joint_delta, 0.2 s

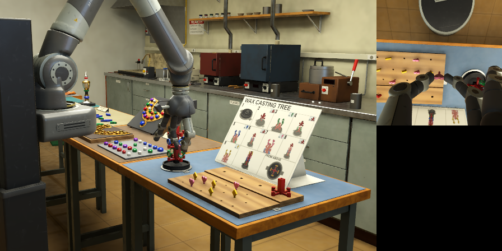R joints 5 24 -18 127 6 35 -122, 448 -154 126, 1 0 -100, 21 98 0, 21, tips 0 -24 176, 30 115 165, 0 21 178, -30 116 164. Torso joints 831. Base. Camera -616 -1223 480, 71 68 -19, 70 -72 1

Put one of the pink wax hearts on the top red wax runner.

R427475488476453560574485t500502499i500504497m500497499r500499500 B500500500
